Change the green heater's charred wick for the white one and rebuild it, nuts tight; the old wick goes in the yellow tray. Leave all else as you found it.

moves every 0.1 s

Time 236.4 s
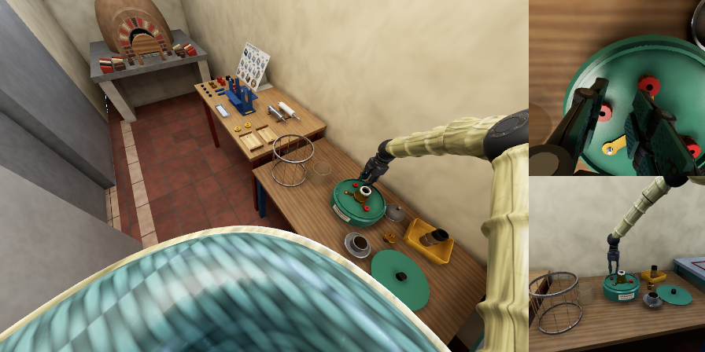C553 R641687388500600500529500404031e618545305

R486497504500449500503
R486496502500449501500
R486497501500450501503
R488498500501458500500
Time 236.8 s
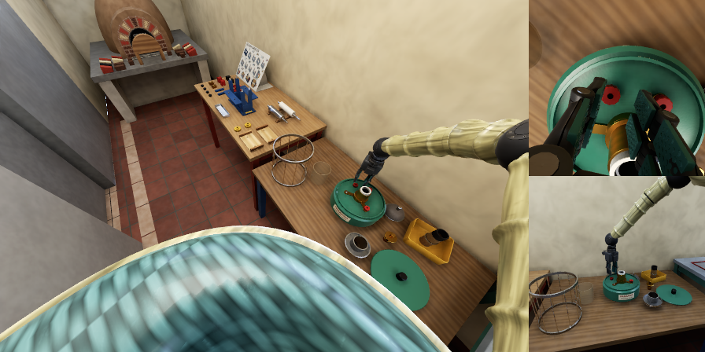C553 R635685388500600500587500451035e622546302

R491498500501469500500e510502494
R494498501500482500500
hold
R500500500500499500500
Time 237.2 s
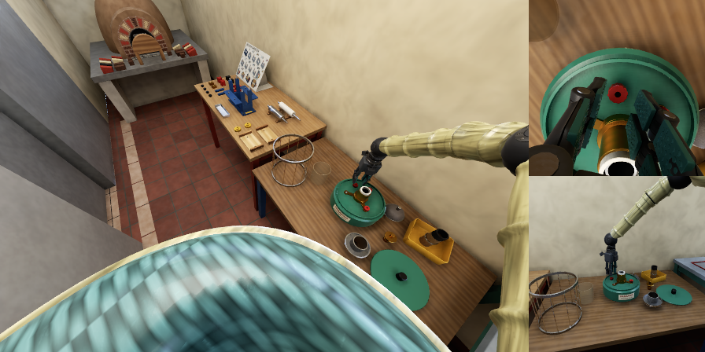C553 R633685389500600500596500472035e625547301

hold
R500500499
R500507499
R500516499
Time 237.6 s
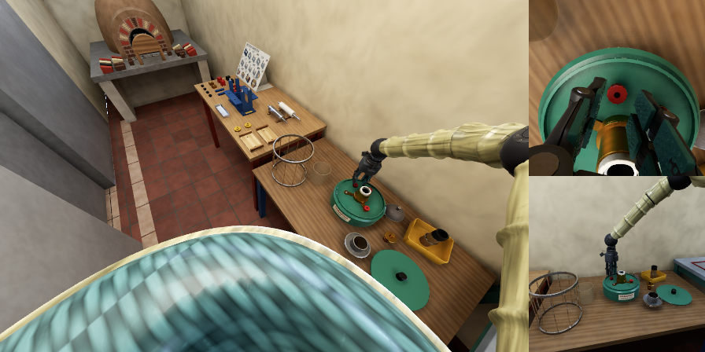C553 R633687388500600500596500472035e625547301

R500521500
R501520500
R500517500
R499516500
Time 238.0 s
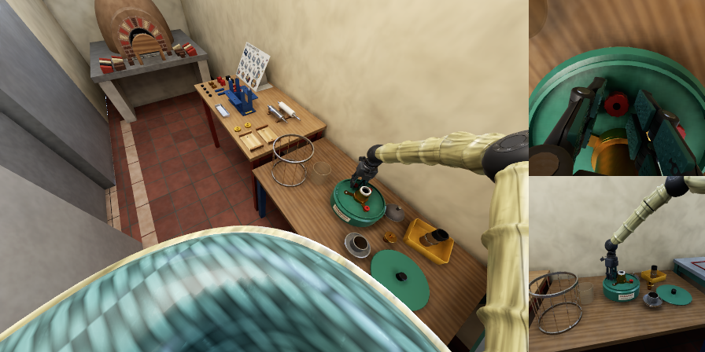C553 R633696388500600500596500472035e624554302

R499509501500500500500
R499504500
hold
R500500499500500500480
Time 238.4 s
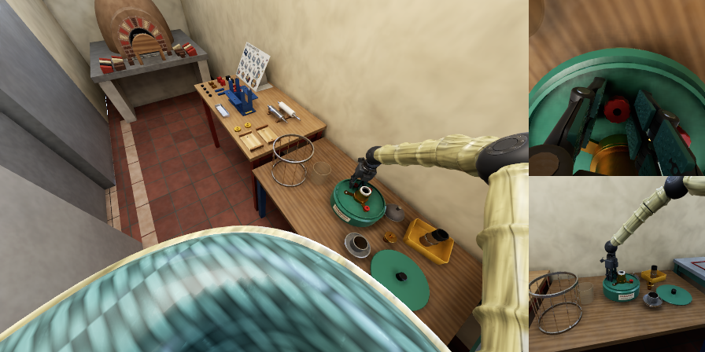C553 R633698388500600500596500472035e624557303

hold
hold
hold
hold
hold
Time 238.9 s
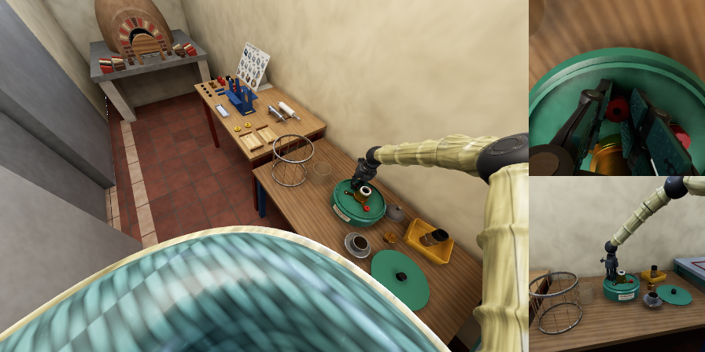C553 R633698388500600500596500471023e624557303

R500489500
R499479500500497500500
R495478499500481500500
R491484498500463500500e512493490
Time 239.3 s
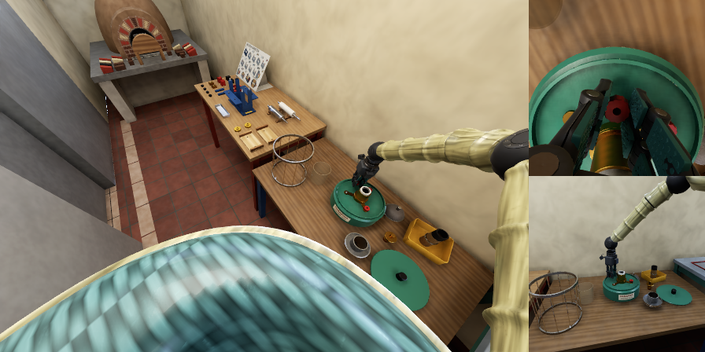C553 R632690388500600500600500492023e625551301

R488492498500452500500
R488497498500447501500
R486499496500444501500
R487498496500444500500e514507489
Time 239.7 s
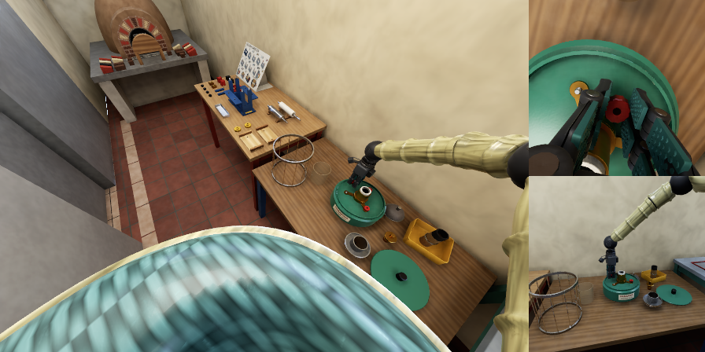C553 R626689387500600500574500567023e631552297

R487498494500445500500
R489499492500445500500
R489499491500444501500
R490499491500444501500e514507488
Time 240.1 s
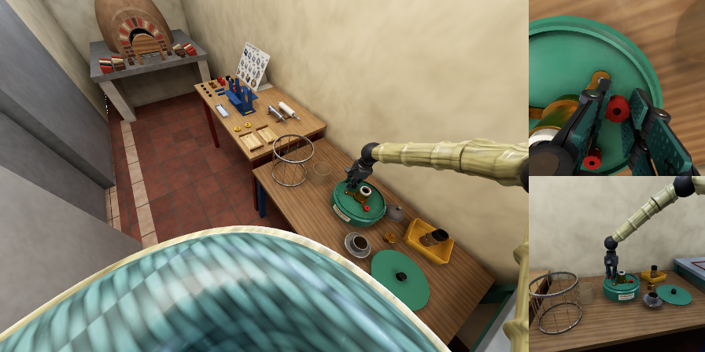C553 R622688383500600500499500600023e636554293

R491499490500444500500e515509487
R494499488500445500500
R495498488500445501500
R495498488500447501500e513505487
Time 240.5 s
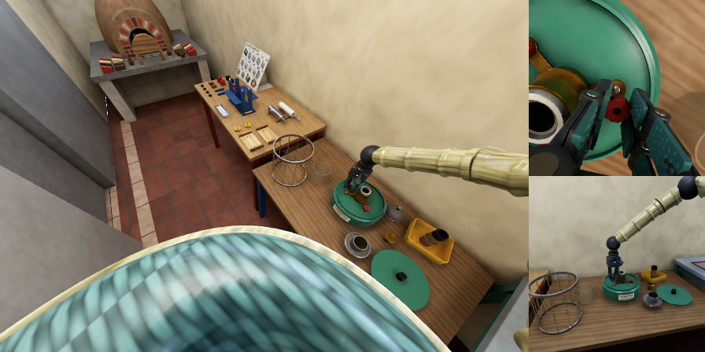C553 R619687378500600500425500566023e642556288

R495499490500456500500e510505490
R498500493500468500500e507504493
R498500497500483500500
R499500498
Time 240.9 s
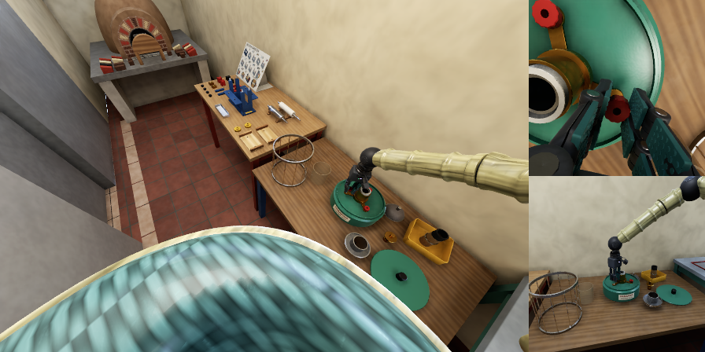C553 R617688376500600500405500531023e645558284

hold
hold
R501506503
R502511505
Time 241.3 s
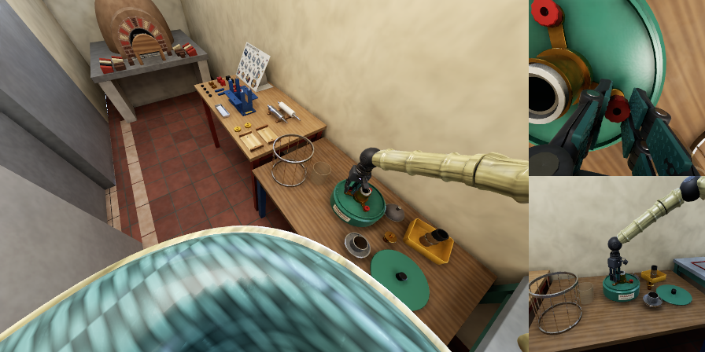C553 R618689377500600500405500532023e645559285

R501513505
R500511504
R500509502
R500508500
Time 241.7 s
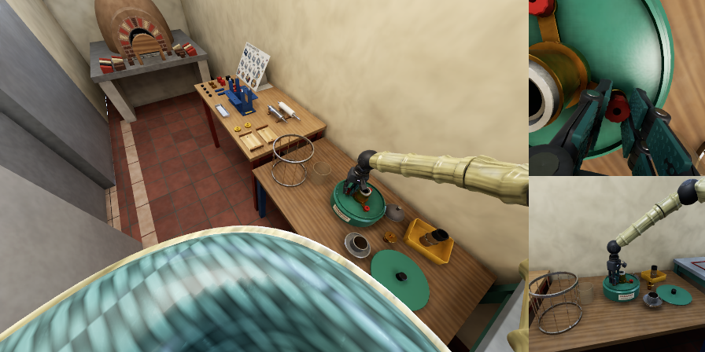C553 R618694378500600500405500532023e643563287

R500507500
R500505500
R500502500
hold
hold
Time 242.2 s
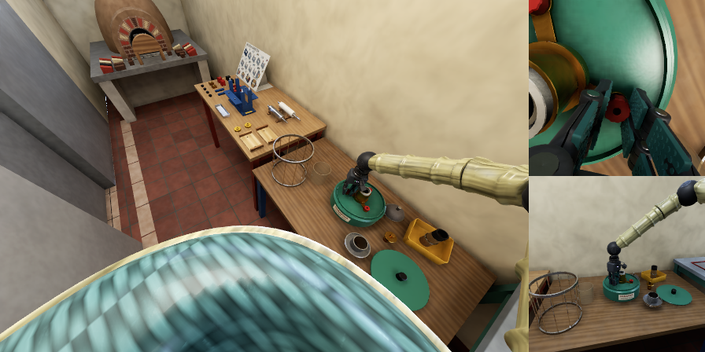C553 R618696378500600500405500532023e643564287

R500501500500521500500e499499501
R500501500500543500500
R500501500500551500500e493491507
R500502500500551500500
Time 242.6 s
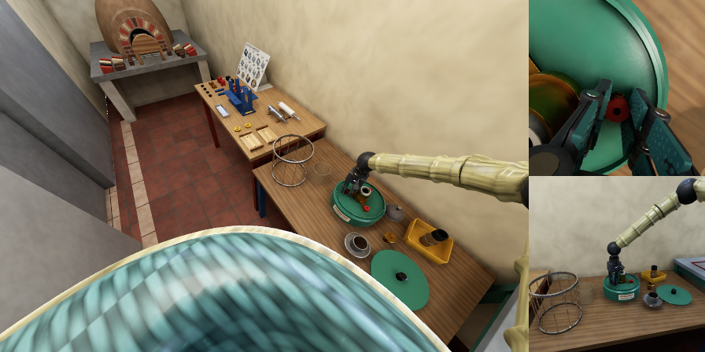C553 R618696378500600500433500575023e641562289

R500502500500551500500e492491507
R500502500500552500500
R500502500500553500500e490489508
R500502500500554500500
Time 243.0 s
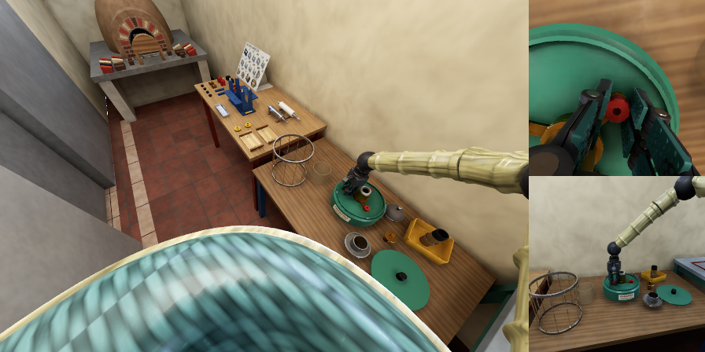C553 R618695378500600500506500600023e637557292

R500502500499554500500e488489509
R500502500499554500500
R500502500500555500500
R500502500499554500500e484489511
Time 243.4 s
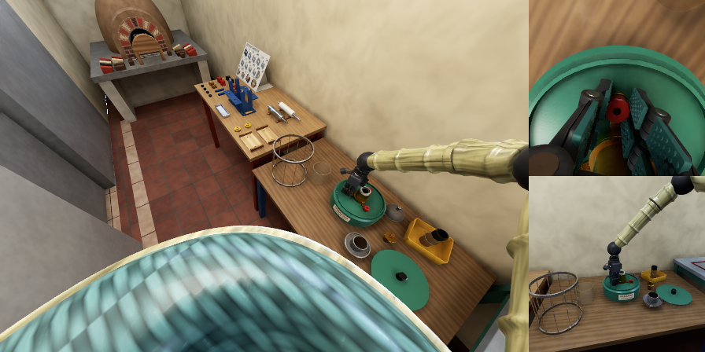C553 R618696378500600501577500563023e631551297

R500502500499554500500
R500502500499554500500
R500502499499554500500e480490513
R500502499499554500500
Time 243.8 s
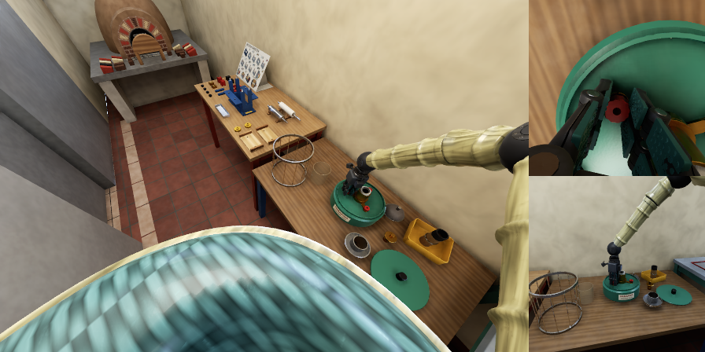C553 R618696378500600500599500487022e623546302

R500502499499555500500
R500502499499554500500e477493513
R500502499499554500500
R500502499500555500500
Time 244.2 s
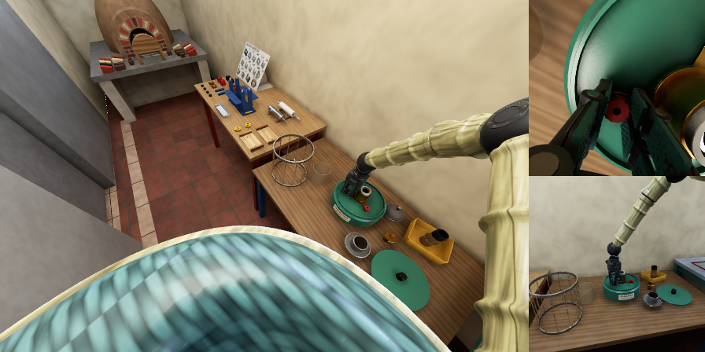C553 R618695378500600500557500418022e613541307

R500503499499554500500
R500503499499554500500e477497511
R500502499500538500500
R501502499500516500500
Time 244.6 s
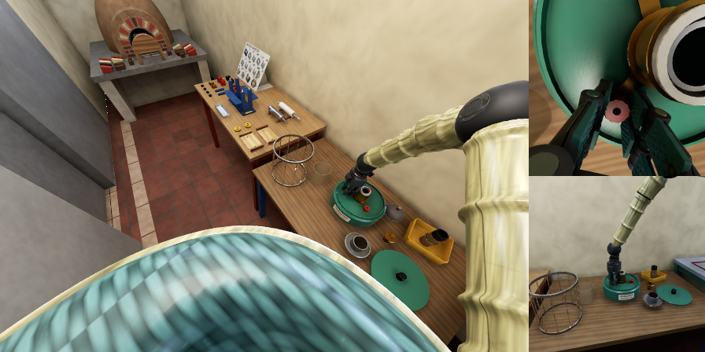C553 R618696378500600501489501401022e604539312

hold
hold
R497502499499475500510
R494501498500450500500
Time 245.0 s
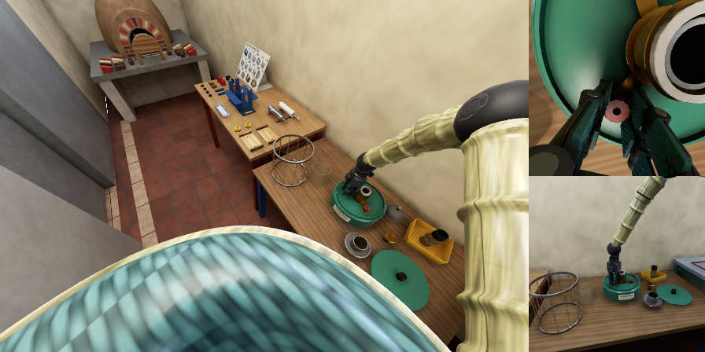C553 R618696378500600500499500400022e604539311

R495501497500441500500
R497500497499439500500e530508485
R498500499499439501500
R502500503500440501500
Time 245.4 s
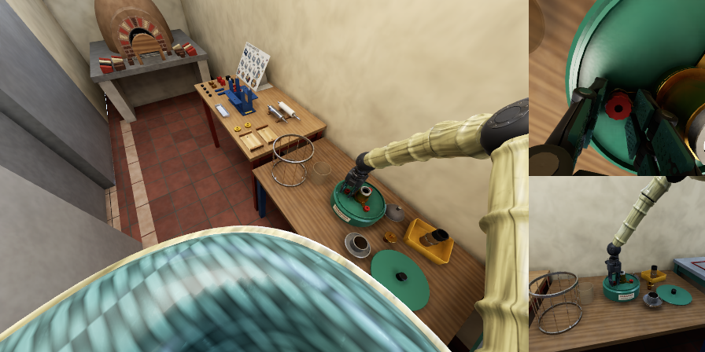C553 R618696377500600500577499437033e616542306

R503500506500440501500
R500500506500441501500
R497500503501442500500e522515487
R496500501501443500500
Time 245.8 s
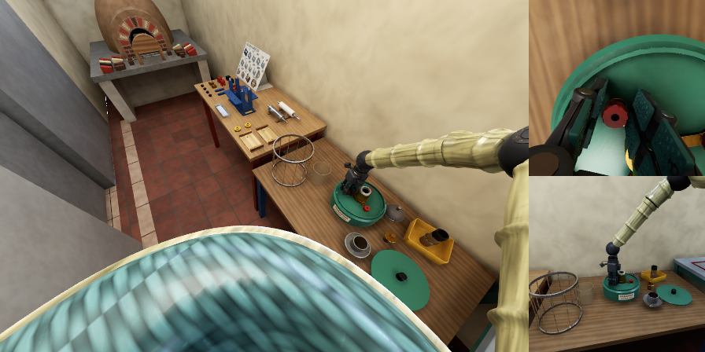C553 R618696379500600500598500521033e626549300

R497500499500444500500
R498500498500445500500e517512488
R497500497500445500500
R498500497500446500500e516514488
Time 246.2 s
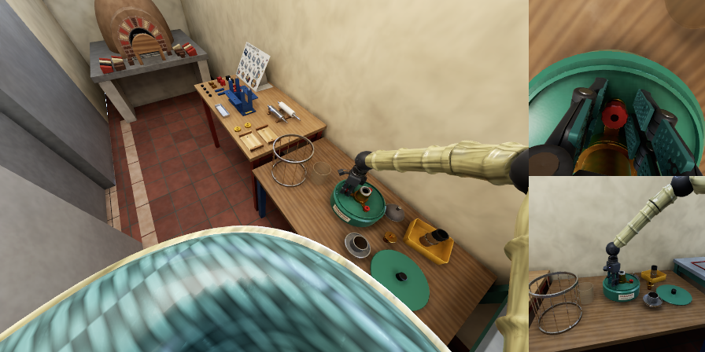C553 R617696379500600500548500587033e633554295

R499500497500447501500e519518485
R500500496500446501500
R501499498501447500500e513510488
R501500498501448500500
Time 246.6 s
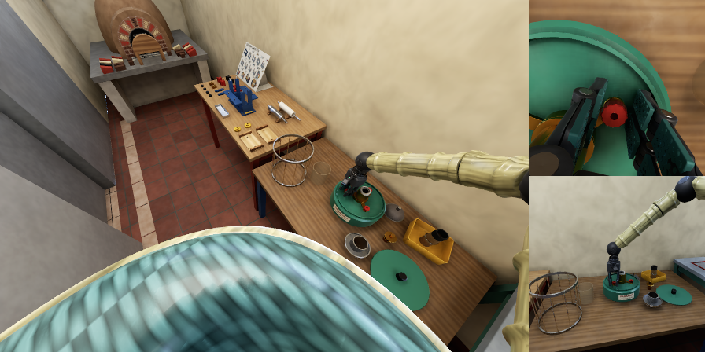C553 R616696377500600500469500595033e640561290

R502500499500449500500e509512492
R503500501500450500500
R503501502500452500500
R502500503500466500500e504509496
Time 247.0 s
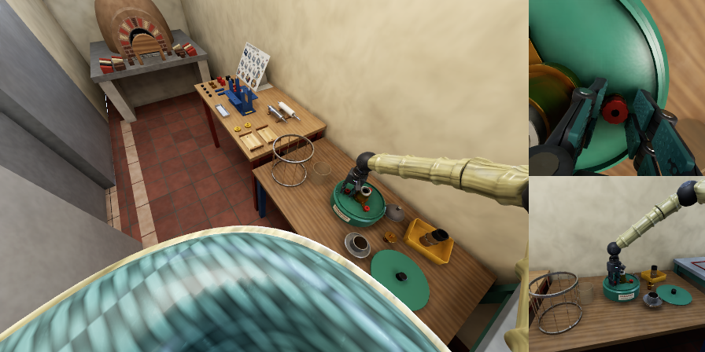C553 R618696378500600500412500548033e643565287

R501500501500486500482
R500500499500513500500e492488508
R499500500500537500500
R499499501500550500500
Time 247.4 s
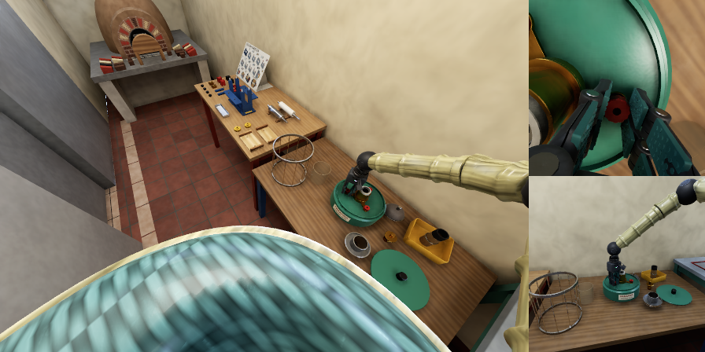C553 R618695378500600500420500559023e641561289

R499499501500553500500
R499499500500553500500
R499499500500553500500e488486510
R499500500499554500500
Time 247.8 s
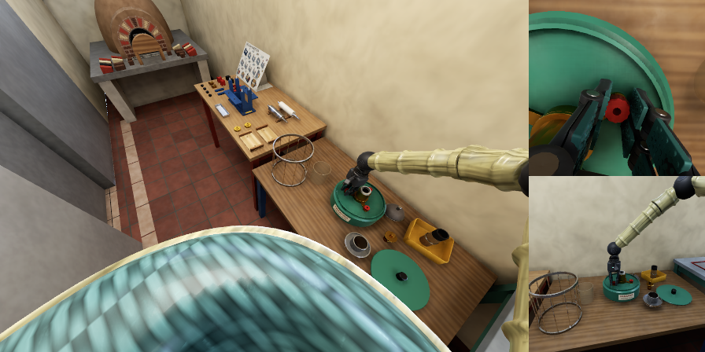C553 R618696378500600500487500599023e636556293

R499500500499555500500e485488512
R499500500500555500500
R499500500499555500500e484488511
R499500500499555500500
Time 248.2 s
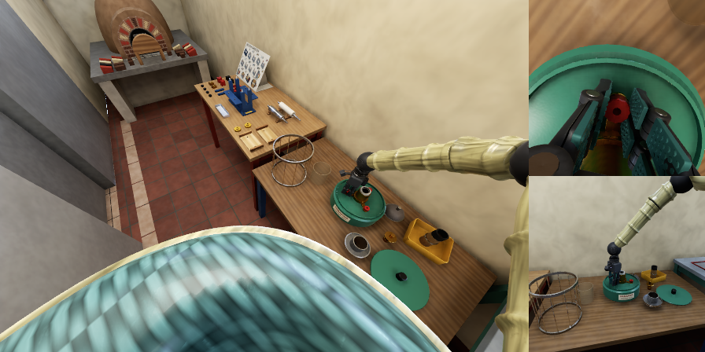C553 R618696378500600500565500576023e629550298

R499500500499555500500
R499500500499553500500e481488511
R499500500499548500500
R500500500499544500500e487495508
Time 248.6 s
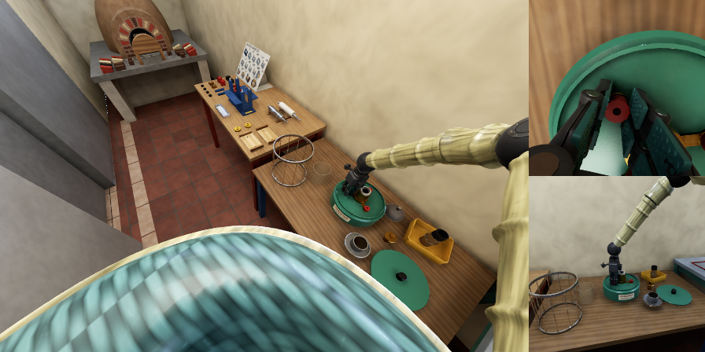C553 R618696378500600500600500508023e621545303

R500500500499547500500
R500500500500552500500
R500500500499554500500e478492511
R500500500499555500500
